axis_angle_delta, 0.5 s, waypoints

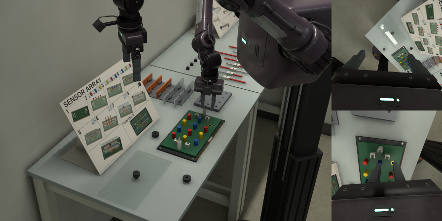R 136 -298 946, 0 0 -100, -84 55 0, 30. L 511 -12 1336, 0 0 -100, 0 -100 0, 110. Base. Camera 764 1112 1967, -25 -79 -56, -95 30 0

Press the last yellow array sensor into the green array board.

right position: -8.1 -17.0 0.0; rotation: 0.01 0.00 1.00 28.9
left position: 0.0 0.0 0.0
base: 0.0 0.0 0.0
